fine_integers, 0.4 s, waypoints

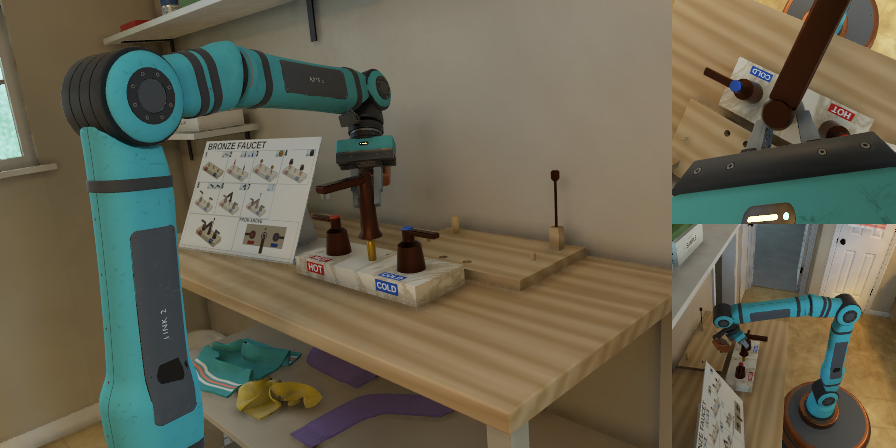R 549 107 159, -36 -34 -87, -68 73 0, 30. Base. Camera -113 -763 382, 54 81 -23, 81 -58 -11
54900,10724,15930,9613,-24642,2632,3006,0,0,0

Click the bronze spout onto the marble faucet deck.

54845,10708,14905,9613,-24621,2628,1798,5,0,-2
